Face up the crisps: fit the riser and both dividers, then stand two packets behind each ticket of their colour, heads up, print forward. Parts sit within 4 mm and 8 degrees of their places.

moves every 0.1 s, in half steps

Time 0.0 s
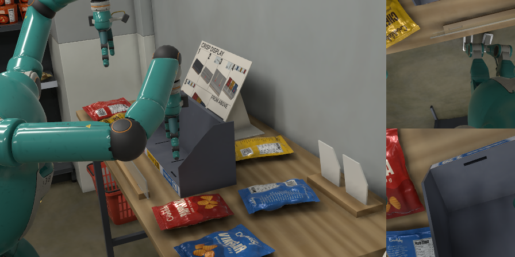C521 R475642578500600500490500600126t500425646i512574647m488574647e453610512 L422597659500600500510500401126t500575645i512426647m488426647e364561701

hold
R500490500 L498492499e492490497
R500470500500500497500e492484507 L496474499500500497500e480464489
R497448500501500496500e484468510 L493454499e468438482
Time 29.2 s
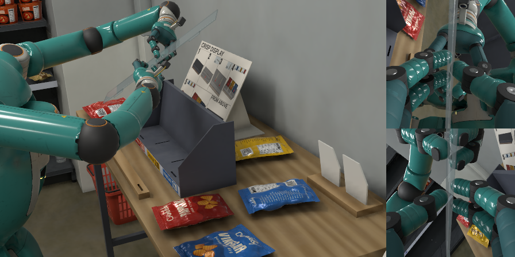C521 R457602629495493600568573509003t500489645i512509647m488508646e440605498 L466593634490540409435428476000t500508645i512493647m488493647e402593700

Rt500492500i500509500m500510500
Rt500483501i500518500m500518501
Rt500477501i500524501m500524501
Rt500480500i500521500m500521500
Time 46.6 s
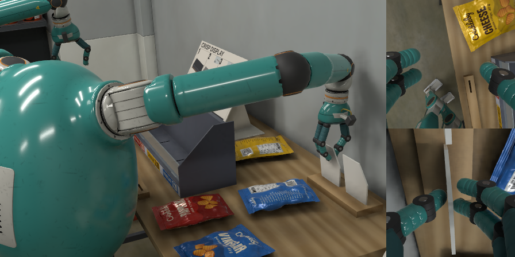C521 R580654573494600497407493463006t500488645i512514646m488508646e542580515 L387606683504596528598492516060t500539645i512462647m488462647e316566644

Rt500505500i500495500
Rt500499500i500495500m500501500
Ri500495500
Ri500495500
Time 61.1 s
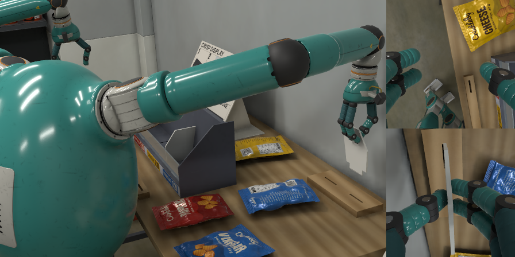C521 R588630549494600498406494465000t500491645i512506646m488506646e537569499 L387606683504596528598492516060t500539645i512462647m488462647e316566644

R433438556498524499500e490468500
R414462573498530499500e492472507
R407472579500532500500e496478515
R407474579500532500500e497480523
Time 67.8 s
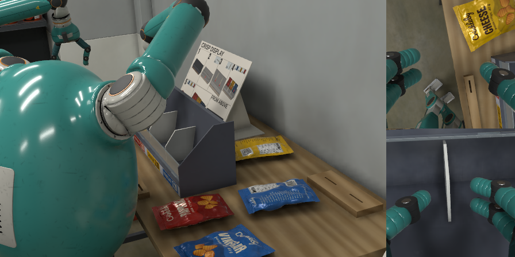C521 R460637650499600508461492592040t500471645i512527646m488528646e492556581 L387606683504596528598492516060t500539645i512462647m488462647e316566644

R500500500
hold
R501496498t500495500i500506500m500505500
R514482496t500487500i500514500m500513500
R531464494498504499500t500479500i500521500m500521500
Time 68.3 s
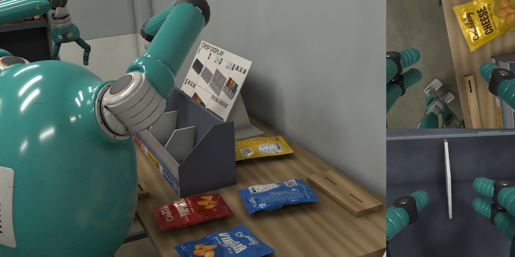C521 R461636650499600508461492592045t500468645i512530646m488530646e493555580 L387606683504596528598492516060t500539645i512462647m488462647e316566644

R550444488497506500500t500475500i500526500m500526500
R568434482497508500500t500472500i500527500m500528500e531470464
R593444476497512500500t500475501i500523501m500523501e541474458
R612466471494514501500t500485500e550488456
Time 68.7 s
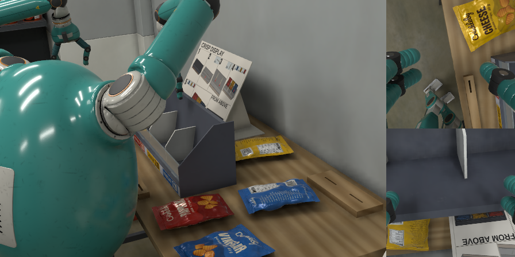C521 R476623646499600507467493594114t500433646i512564647m488565647e500549573 L387606683504596528598492516060t500539645i512462647m488462647e316566644

R620502468494514501500t500494500i500510499m500509499e555506462
R620524470496514499500t500497499i500505499e556518465
R619536469496514499500t500497499e552524470
R616544469494514501500e547530476
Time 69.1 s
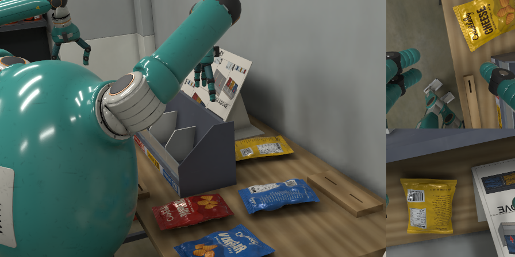C521 R502626639499600503478497597126t500426646i512574646m488573646e512552565 L387606683504596528598492516060t500539645i512462647m488462647e316566644

R605540474496512499500m500501500e537528479
R593536476497512498500e531528484
R572526483498510499500e521522489
R550522488497506500500
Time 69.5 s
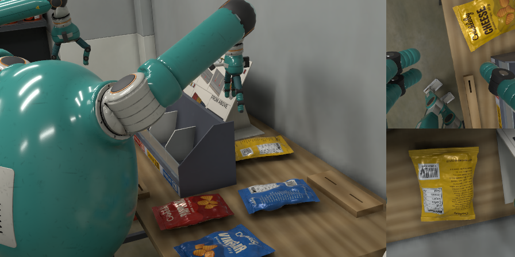C521 R521633635500600501485499599126t500425645i512574646m488574646e519558561 L387606683504596528598492516060t500539645i512462647m488462647e316566644

R525510494
hold
hold
hold
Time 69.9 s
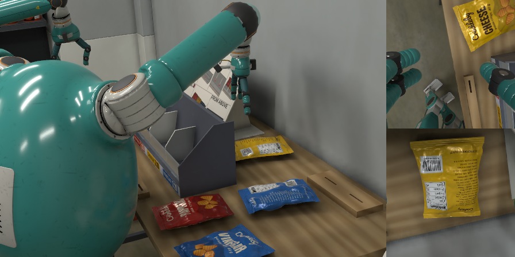C521 R526635633500600500487500599126t500425645i512574646m488574646e520560561 L387606683504596528598492516060t500539645i512462647m488462647e316566644

hold
Rt500495498i500505498m500505498
R500500500t500486492i500514493m500514493
Rt500478485i500523486m500523486
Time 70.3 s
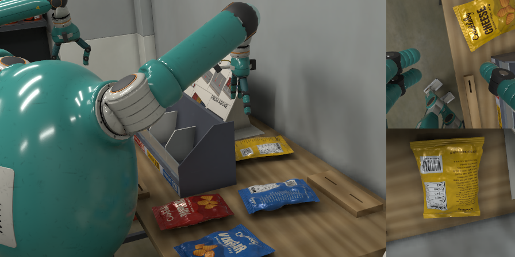C521 R526635633500600500487500599126t500416641i512582643m488582643e520560561 L387606683504596528598492516060t500539645i512462647m488462647e316566644

Rt500478483i500523485m500523485
Ri500516488m500516488
Rt500493493
hold
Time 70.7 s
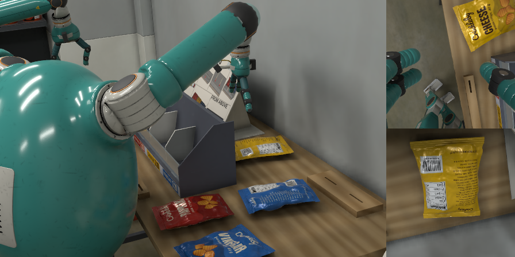C521 R526635633500600500487500599126t500399626i512601629m488601629e520560561 L387606683504596528598492516060t500539645i512462647m488462647e316566644

hold
R507520501t500504504i500496503m500495503
R514542501t500512510i500487508m500487508
R523564500t500512510i500487508m500487508
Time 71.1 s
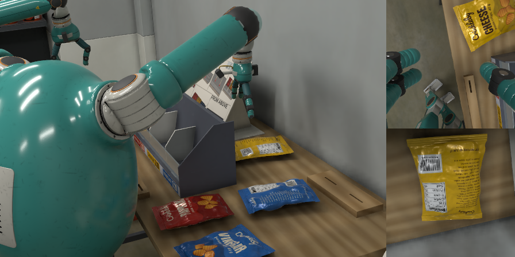C521 R528641634500600500487500599126t500405632i512594634m488594634e521562562 L387606683504596528598492516060t500539645i512462647m488462647e316566644

R529574502t500512509i500488507m500488507
R532584502t500505504i500497502m500496503e507548513
R530586501501498498500t500501500m500500501e504548514
R523582500t500504502i500495502m500496502e504548514
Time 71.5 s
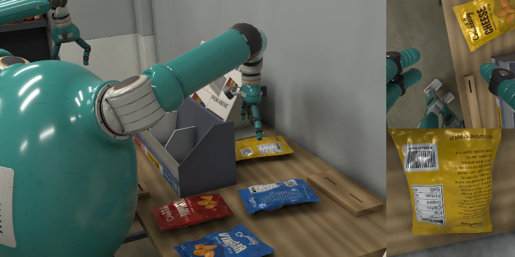C521 R534659634500600500486500599126t500412637i512588637m488588638e522573564 L387606683504596528598492516060t500539645i512462647m488462647e316566644

R517574501t500502502i500497503m500497502e503546512
R509564502t500505503i500495503m500494503e501540511
R504554501t500513506i500490505m500489505e499534507
R501546498t500499500i500499500m500501500e498530506
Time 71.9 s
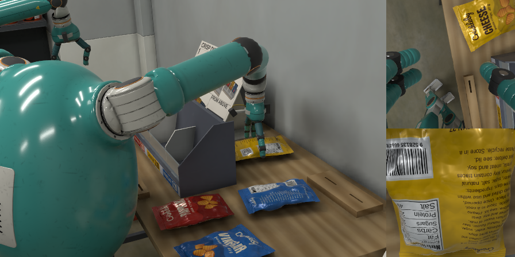C521 R536672634500600500486500599126t500421642i512580642m488579642e523582567 L387606683504596528598492516060t500539645i512462647m488462647e316566644

R500538500i500503499e498524506
R500524500
R500510500t500497498
hold
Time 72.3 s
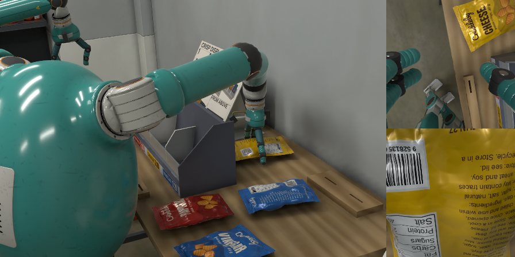C521 R536677634500600500486500599126t500414639i512585640m488585640e522585568 L387606683504596528598492516060t500539645i512462647m488462647e316566644

hold
R498500499t500506503i500494503m500495503 L512496494498502499500
Rt500513507i500486507m500487507 L524492489494506498500
Rt500512506i500487506m500487506 L531490484494508498500
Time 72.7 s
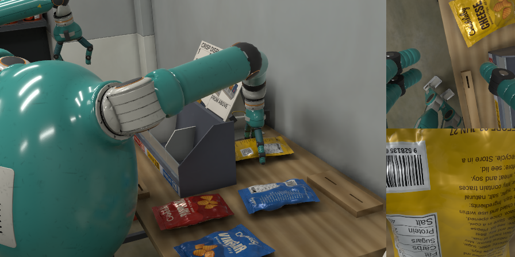C521 R536677634500600500486500599126t500422643i512578644m488578644e522585568 L391605681505597525599491513060t500539645i512462647m488462647e318566645

Rt500509504i500489504m500488504 L535488482492510497500
Rt500506501i500490501m500490501 L542484479491512495500
Rt500505501i500486501m500487501 L549482477491512495500
Rt500505500m500489500 L554480474489514494500
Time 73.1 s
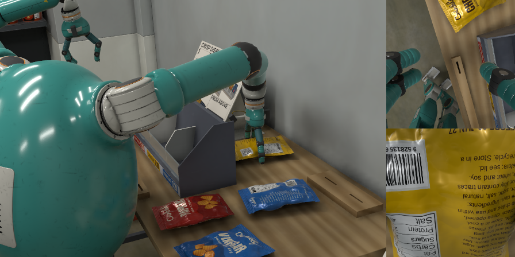C521 R536676634500600501486500599120t500428645i512566646m488566646e522585568 L400602676510598518599488506060t500539645i512462647m488462647e324566650

Rt500509500i500493500m500494500 L559478470488516493500
Rt500509501i500498501m500498501 L562478467489516491500
Rt500505502i500494501m500495501 L563478468489516491500
R500502497t500508503i500490502m500490502 L563478468489518491500
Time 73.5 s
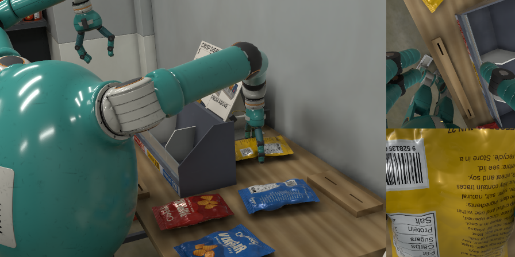C521 R536676634500600501486500599113t500433646i512563646m488563646e523585567 L414597669518598508598482494060t500539645i512462647m488462647e333566656

R500498500t500510503i500487502m500488502 L563478468489518491500e546490519
R500484500t500510502m500489501 L564476467489516489500
R500466497t500509501i500490501m500491501 L563476466489516489500
R500444500t500508500i500492500m500493500 L562478467490516490500
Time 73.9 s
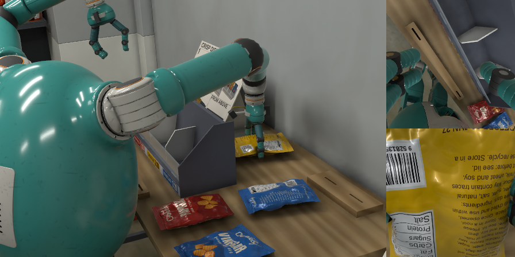C521 R536671634501600500486500599098t500440647i512555647m488555647e523583567 L428592662526597498595474484060t500539645i512462647m488462647e343565660

R498432499502496501500t500508500i500492500m500493500e499458489 L563478468490516490500
R492420494503480505500t500508500i500493500m500492500e507448472 L564478467489516489500
R487408487509462507500t500506500m500494500e518446455 L563478466490516487500
R479408478516442512500t500504500e531452435 L563482466492516488500
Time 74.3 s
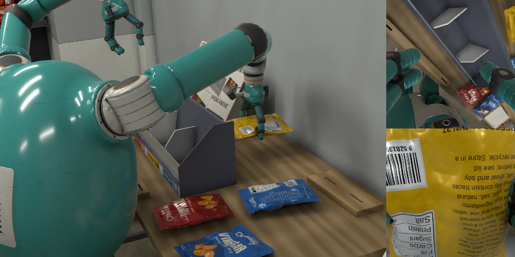C521 R534656632497600504472496596093t500442646i512552647m488553647e525572561 L441588656532594488591466476060t500539645i512462647m488462647e355564663

R476402476523426513500t500503500e534456422 L563476468493516487500
R471410472527420511500t500503500i500496500m500496500e532472421 L563480468491516485500
R471408475531420509500e526478421 L563476468491516485500
R471416475533420506500t500504500e524488425 L562478467493516487500
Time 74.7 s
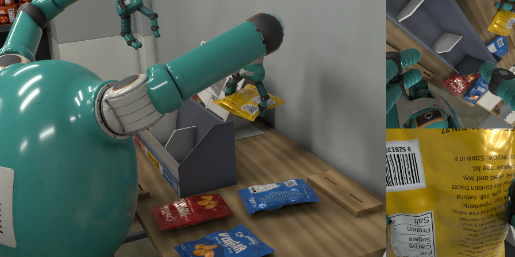C521 R527632627482596520422473556095t500440645i512551647m488552646e532564543 L456582648540589477582454467060t500539645i512462647m488462647e366564664

R471436472535422505500t500504500i500497500e523500432 L563482468493514487500
R473438473540422501500e521504432 L564478467492514484500
R471436475544424496500t500504501m500497500 L563476466492516484500
R470440474546426493500 L563478466492514484500
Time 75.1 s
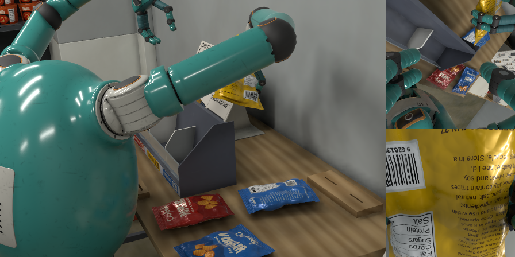C521 R520619621468588534406467496095t500439645i512551647m488553646e536565529 L470577641546583468573444460060t500539645i512462647m488462647e377565664

R471444472547428492500t500504501 L563480468492514484500
R474444475549432490500e509514446 L563480468495514483500
R475446477548438487500e506510451 L562482467495512483500
R476452479544448489500e504510460 L559486468494512485500
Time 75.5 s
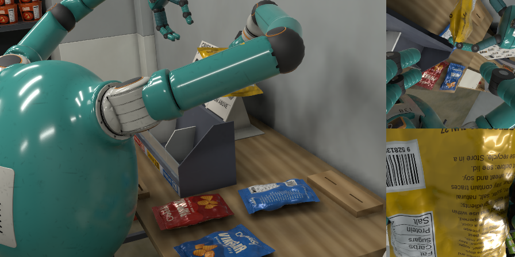C521 R515606616456578545419487443096t500439645i512551647m488553646e539568517 L484573634552575460561434456060t500539645i512462647m488462647e388566662

R479460481539456490500e502508466 L558490469494510485500
R486470486530468491500 L554512467496506489500
R489480491523476493500 L549536464
R495490496 L543550465498502499500
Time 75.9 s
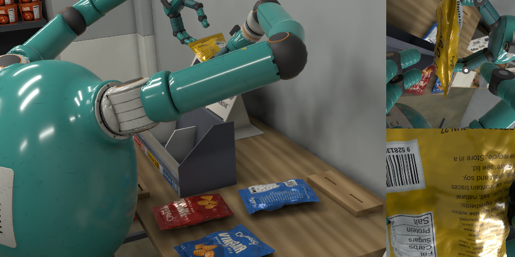C521 R511601614450571550433505426096t500439645i512551647m488553646e539569511 L496577626554571456556430455060t500539645i512462647m488462647e398569660

R500496500503496500500 L536546470
L531540474
L523532477
L513518487
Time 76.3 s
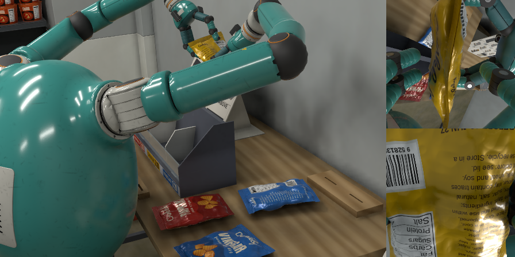C521 R511600614449571550434505425096t500439645i512551647m488553646e539569511 L502585621554571455555430455060t500539645i512462647m488462647e403572659

hold
hold
hold
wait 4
L502500504501502498500t500497500i500504500m500504500
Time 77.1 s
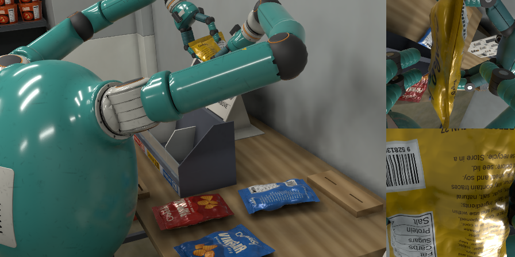C521 R511600614449571550434505425096t500439645i512551647m488553646e539569511 L502585621554571455555430455060t500539645i512462647m488462647e403573659

L502500507504504498500t500488500i500512500m500512500
L502500507503506500500t500488500i500512500m500512500
L502498507503504500500t500488500i500513500m500513500
Lt500488500i500513500m500513500
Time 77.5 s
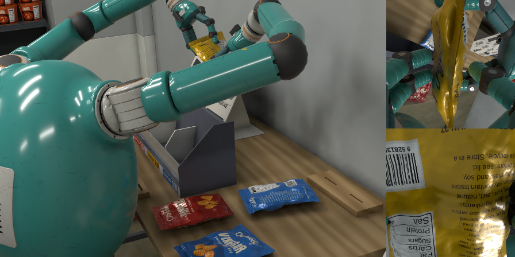C521 R512600614449571550434505425096t500439645i512551647m488553646e539569511 L503585623554572455553430452033t500526646i512475647m488475647e404573659

Lt500488500i500513500m500513500
L500500500t500488500i500512500m500512500
Lt500494498i500505498m500506498
Lt500488495i500510496m500511496
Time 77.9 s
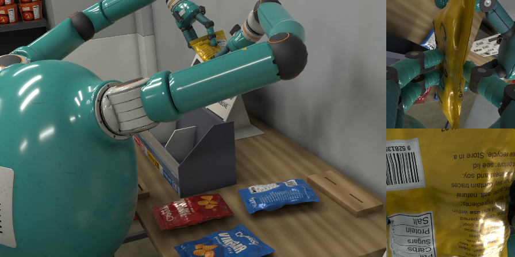C521 R511600614449571550434505425096t500439645i512551647m488553646e539569511 L503585623554572455553430452016t500517646i512485647m488484647e404573659

Lt500483493i500514495m500515494
Ri500497500
Lt500487495
Lm500510496
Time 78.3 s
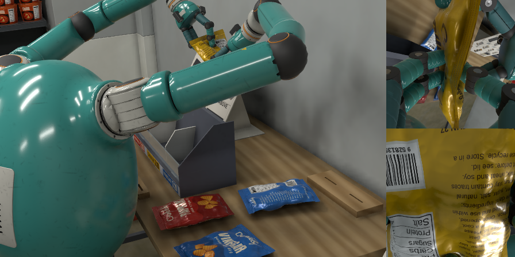C521 R511600614449571550434505425097t500439645i512552646m488553646e539569511 L503585623553572455553430452006t500512644i512489646m488489646e404573659

hold
Lm500510496
L499496502
hold
hold
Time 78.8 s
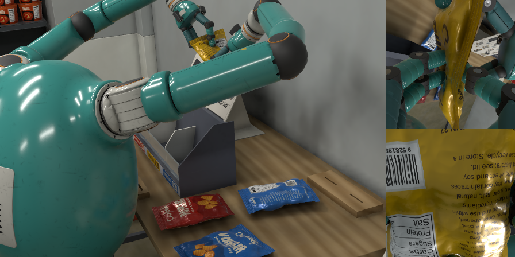C521 R511600614449571550434505425097t500439645i512552646m488553646e539569511 L503585623553572455553430452005t500512645i512489646m488489646e404573659

Lt500488495
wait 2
R509486489t500502501i500499501m500499501 Li500510496
R520470478t500492500i500511500m500511500
R534454466t500481496i500525496m500525496 L494498501500498503500
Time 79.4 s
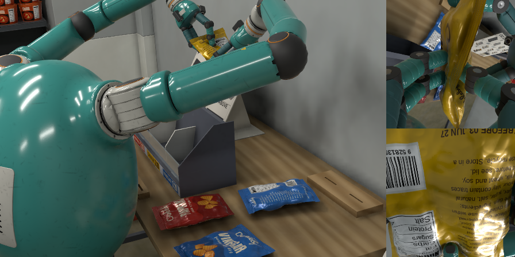C521 R514596611449571549434505425110t500433645i512559647m488560647e539569509 L503585623554572455553430452004t500512645i512490646m488490646e404573659

R543448455498502496500t500479494i500529493m500528493 L489498501498494506500
R549466434490506487500t500484495i500525492m500523493 L480500502497490510500t500489495i500508497
R552494419480510477500i500512496m500511496e484476449 L473498502496484518500m500508497
R554516410472516468500t500496499i500503499m500503499 L463496501494476523500t500490495
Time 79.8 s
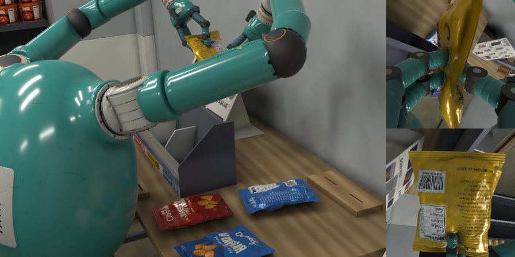C521 R526591595462581545430506429126t500414639i512587640m488586640e536565500 L498584623550576458564435460004t500511645i512491646m488491646e402570659

R553528407470518464500t500498499 L452496503493468528500t500490496
R553534407469520462500t500501499 L441494504494460533500i500507498m500507498
R552534406470520461500t500501500 L432494505495454539500t500491496
R553534404473520460500t500501500 L425500504493446541500t500491496i500506498
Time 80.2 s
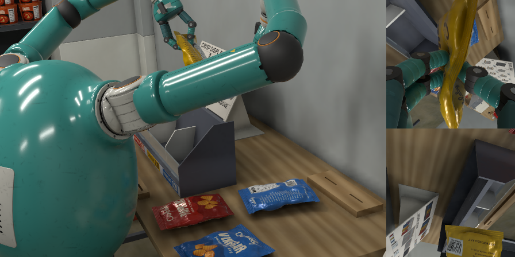C521 R538599575493596529423513438126t500414639i512585640m488586640e533564488 L484583624541585469587453487004t500512645i512491646m488491646e395562659

R552534409475520460500 L419510505495440542500t500492497i500505498m500506498
R545530418479518463500 L415522507498436542500t500494498i500504499m500504499
R537526430482516468500 L414534506499434540500t500495498i500503499m500503499
R529520447486514476500 L417546505501434537500t500496498i500502499m500503499
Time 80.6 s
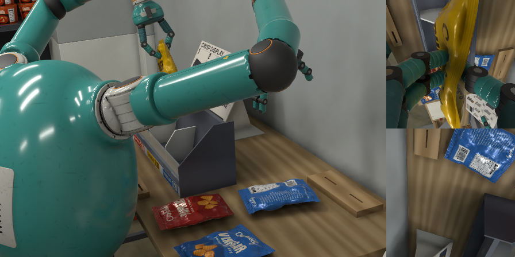C521 R548605557520597514420525446126t500414639i512585640m488586640e528565478 L466589625526595483593480532005t500512645i512490646m488490646e384555659

R521514463490510484500 L419554505504434534500t500497499m500502499
R512508482495504491500 L427560506506440528500i500501499
L434558506507446523500t500497499e470486496
R500500500 L443550504507452521500t500497499i500501500m500502500
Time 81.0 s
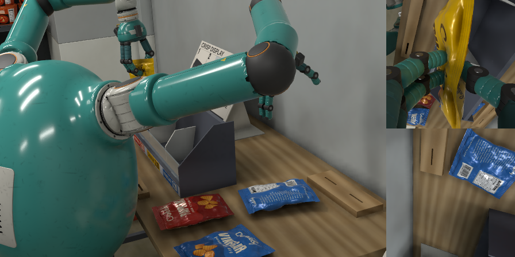C521 R550607554526596510420528447126t500414639i512585640m488586640e527566475 L450602626512599495572495569007t500513646i512489646m488490647e376552658

L453542501508460516500i500502500
L465532503507470511500m500503499
L475526503504478508500m500503499
L483516502503486505500
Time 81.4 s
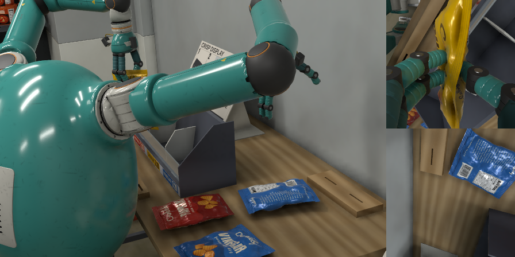C521 R550606553526596510420528447126t500414639i512585640m488586640e527566475 L443609627504600501557497582007t500513646i512489647m488489647e373551658

L490510500502492504500m500502499
L496504499t500498499i500502499
hold
hold
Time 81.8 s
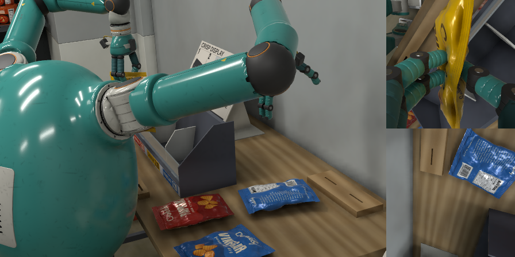C521 R550606554526596510420528447126t500414639i512585640m488586640e527566475 L442610627503600501555497584008t500514646i512489647m488489647e373551658

hold
hold
hold
L503500500t500497499
hold
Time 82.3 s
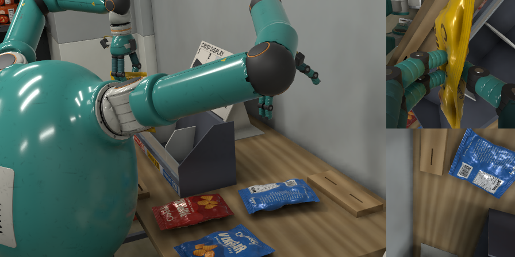C521 R550606554526596510420528447126t500414639i512585640m488586640e527566475 L442610627503600501555497583008t500514646i512489647m488489647e373551658

hold
hold
hold
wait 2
L506500502
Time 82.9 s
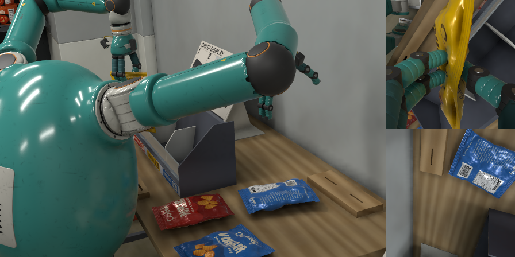C521 R550606554526596510420528447126t500414639i512585640m488586640e527566475 L442610627503600501555497583008t500514646i512489647m488489647e374551658

L515500504503498500500
L525500504504498501500
L536498506505498504500
L548498507
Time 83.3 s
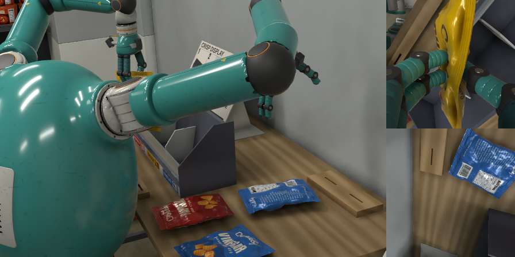C521 R550606554526596510420528447126t500414639i512585640m488586640e527566475 L447610628502600504554496584008t500514646i512489647m488489647e379551658

L557500509503500502500
L562502508
L565506505
L560512504500504500500
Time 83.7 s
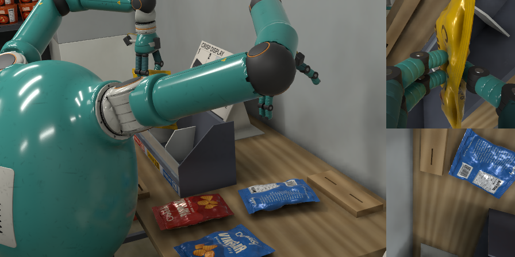C521 R550606554526596510420528447126t500414639i512585640m488586640e527566475 L460610630500600505554496584008t500514646i512489647m488489647e391552655

L555518505500508500500
L545524508502514501500
L534530509502520501500
L524534509500528500500
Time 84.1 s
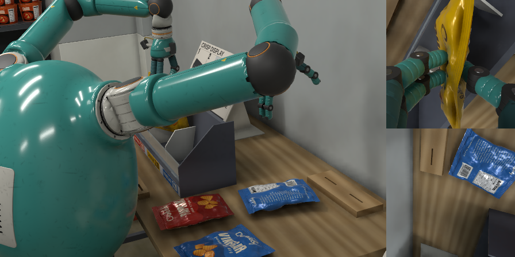C521 R550606554526596510420528447126t500414639i512585640m488586640e527566475 L470615631499600505562497578008t500514646i512489647m488489647e401556654

L517536511501532498500t500496499
L513534510502534501500
L511528509500534503500e512514502
L512526507500534503500t500497499
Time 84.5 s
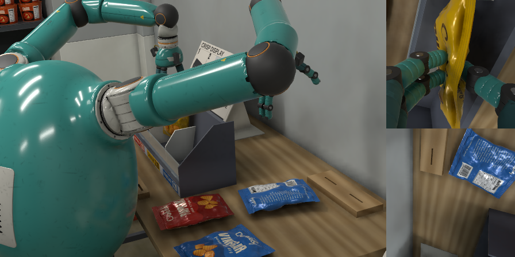C521 R550606554526596510420528447126t500414639i512585640m488586640e527566475 L473622633499600506578497563007t500513646i512489647m488489647e404560655

L514522508499532504500
L517520508498528506500t500498499
L517522508497524508500
L516520505498518506500i500501500
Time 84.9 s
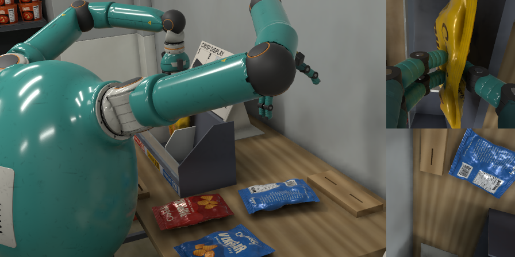C521 R550606554526596510420528447126t500414639i512585640m488586640e527566475 L476628635496600504591502542008t500514646i512489647m488489647e408565654

L515516504498512506500m500501500
L510512503498506506500
L506510502499504504500
hold
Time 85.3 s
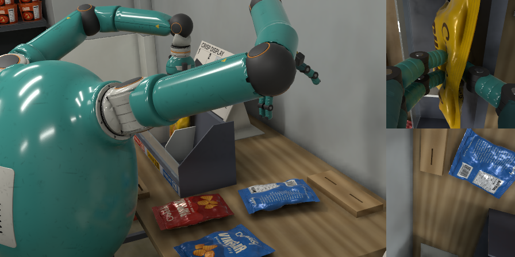C521 R550606554526596510420528447126t500414639i512585640m488586640e527566475 L478630636492600503593506536008t500514646i512489647m488489647e411567653

hold
hold
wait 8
L502500501499500502500
Lt500502500i500497500m500498500
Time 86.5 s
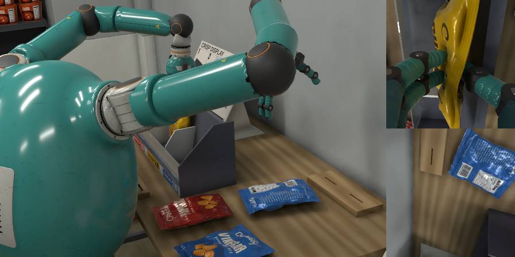C521 R550606554526596510420528447126t500414639i512585640m488586640e527566475 L478630636492600503593506536008t500513646i512489647m488489647e412567653

Lt500508500i500491500m500492500
L502496501t500511499i500489499m500489499
L502482501t500512500m500490499
L506466502t500512501i500495500m500494500
